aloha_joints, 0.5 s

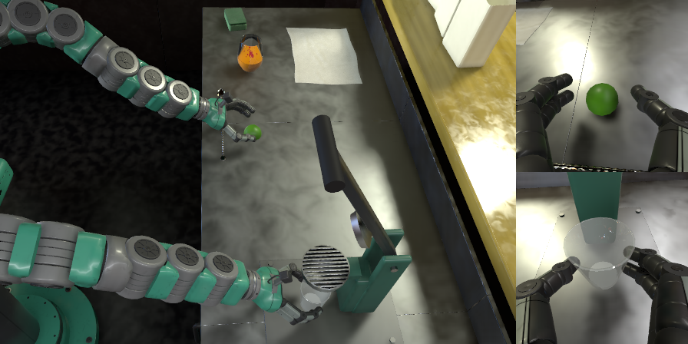R joints -23 18 15 16 51 -1 20, 981 -134 947, 87 7 -49, 9 -100 0, 53, tips 0 -37 146, 12 34 146, -12 33 147. L joints -11 11 29 24 28 -8 7, 835 371 944, 84 17 -52, 11 -98 -13, 73, tips 0 46 146, 12 -44 146, -12 -44 146. Camera 818 -505 1885, 4 60 -80, 100 1 5
[-0.194, 0.184, 0.510, 0.420, 0.484, -0.141, 0.127, 0.58, 0.000, 0.046, 0.146, 0.012, -0.044, 0.146, -0.012, -0.044, 0.146, -0.408, 0.321, 0.270, 0.271, 0.892, -0.013, 0.350, 0.42, 0.000, -0.037, 0.146, 0.012, 0.034, 0.146, -0.012, 0.033, 0.147]

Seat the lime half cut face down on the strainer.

[-0.220, 0.203, 0.528, 0.410, 0.380, -0.139, 0.214, 0.51, 0.000, 0.040, 0.146, 0.012, -0.038, 0.146, -0.012, -0.038, 0.146, -0.423, 0.319, 0.284, 0.272, 0.880, -0.014, 0.343, 0.60, 0.000, -0.048, 0.146, 0.012, 0.047, 0.146, -0.012, 0.047, 0.147]
